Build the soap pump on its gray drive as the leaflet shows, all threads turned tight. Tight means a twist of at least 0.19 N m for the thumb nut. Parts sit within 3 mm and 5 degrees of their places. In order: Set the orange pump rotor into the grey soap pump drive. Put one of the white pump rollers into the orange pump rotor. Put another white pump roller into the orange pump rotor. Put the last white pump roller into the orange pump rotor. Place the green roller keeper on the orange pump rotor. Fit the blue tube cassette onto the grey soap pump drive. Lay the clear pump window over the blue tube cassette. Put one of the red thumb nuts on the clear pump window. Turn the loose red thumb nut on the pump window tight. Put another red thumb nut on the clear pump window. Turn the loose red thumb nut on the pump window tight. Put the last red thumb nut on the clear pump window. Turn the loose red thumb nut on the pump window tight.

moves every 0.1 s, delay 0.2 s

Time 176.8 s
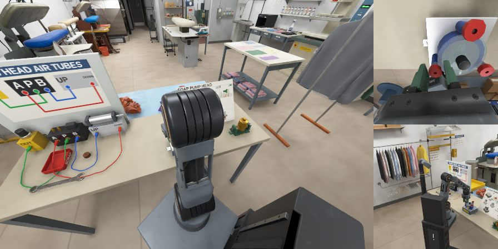C546 R484638360499600499588501547034e504539294 E452545

R500500500500446500500
R500500500500446501500
R500500500500445501500
R500500500500445501500
R500500500500445500500
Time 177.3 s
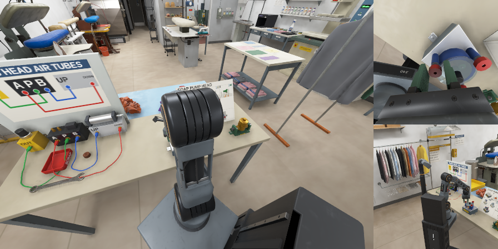C546 R484638360500600499521501598035e504539295 E452545

R500500500500445500500
R500500500501446500500
R500500500500445501500
R500499500500446501500
R500500500500446500500
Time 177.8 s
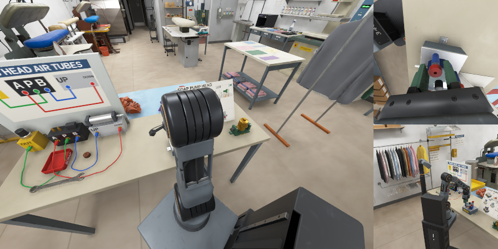C546 R484638360500600499430501571035e504539294 E452545

R500500500500446500500
R500500500500445500500
R500500500500446501500
R500500500500446501500
R500500500500445500500
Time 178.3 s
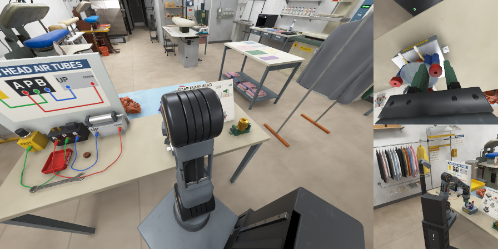C546 R484638360500600499402500482035e504539295 E452545

R500500500500445500500
R500500500500446500500
R500500500500446501500
R500500500501446501500
R500500500501446501500
